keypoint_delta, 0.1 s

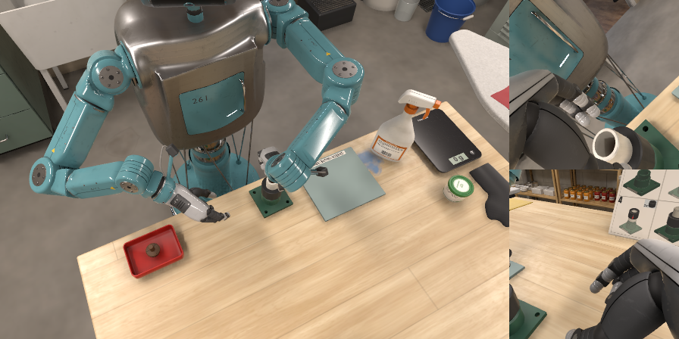R -82 826 400, 55 75 37, 56 -1 -83, 32, tips 15 14 124, 15 79 126, 7 44 74. L 57 836 492, 1 100 0, 36 0 -93, 64, tips 22 -6 124, 21 -85 126, 4 -84 125. Base. Camera 963, 1 85 52, 100 -1 0

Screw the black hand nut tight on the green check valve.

R500500500503501496498501504t500500500i500500500m500500500 L501464518536498495517498527t495508501i500489500m500490500 B500500500
